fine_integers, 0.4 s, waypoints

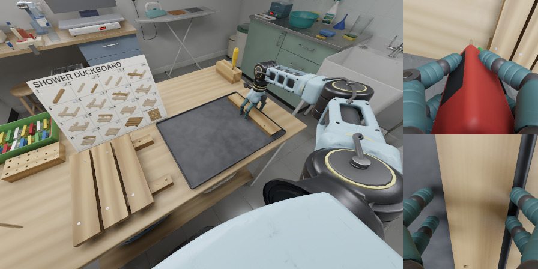R 472 -560 28, 0 0 -100, -1 -100 0, 80, tips 19 -47 131, 19 49 131, -19 49 131, -19 -47 132. L 391 321 262, 0 0 -100, 20 -98 0, 15, tips 22 15 128, 19 -16 130, -19 -15 129, -19 18 131. Base. Head -32 52. Camera 118 -40 554, 53 -32 -78, -52 -85 0
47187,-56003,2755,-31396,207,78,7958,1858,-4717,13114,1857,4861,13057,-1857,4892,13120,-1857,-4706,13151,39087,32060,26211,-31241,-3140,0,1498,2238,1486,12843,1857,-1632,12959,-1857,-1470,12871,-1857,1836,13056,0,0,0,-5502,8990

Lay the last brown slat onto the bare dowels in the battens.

47170,-55011,2591,-31398,189,82,7767,1858,-4736,13112,1857,4672,13081,-1857,4569,13107,-1857,-4666,13160,39081,32039,26306,-31259,-3139,2,50,1931,-1513,11039,1557,2669,9858,-2057,2829,9073,-2157,-2763,9658,-6,7,2,-5506,8990
